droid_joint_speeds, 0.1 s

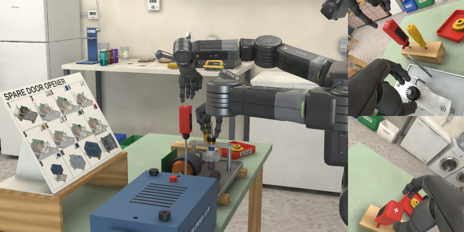R joints 108 27 -113 47 -106 98 -72, 630 -402 261, 6 -2 -100, -5 -100 2, 58, tips 15 10 124, 24 83 126, 6 83 126, -10 40 66, -21 39 60. L joints 92 -10 -91 72 63 -63 49, 478 -230 176, 0 0 -100, -77 64 0, 42, tips 15 -18 124, 24 -75 126, 6 -76 125, -10 -41 59, -22 -40 53. Torso joints 297. Base. Camera 11 1463 630, 33 -92 -22, -94 -34 0

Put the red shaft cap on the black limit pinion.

[0.01, -0.01, 0.00, 0.00, 0.00, 0.01, 0.00, 0.39, 0.000, 0.000, 0.000, 0.000, 0.000, 0.000, 0.000, 0.000, 0.000, 0.000, 0.000, 0.000, 0.000, 0.000, 0.000, 0.23, 0.46, 0.07, 0.70, -0.09, -0.50, 0.77, 0.66, 0.000, 0.000, 0.000, 0.000, 0.000, 0.000, 0.000, 0.000, 0.000, 0.000, 0.000, 0.000, 0.000, 0.000, 0.000, -0.004, 0.000, 0.000, 0.00]
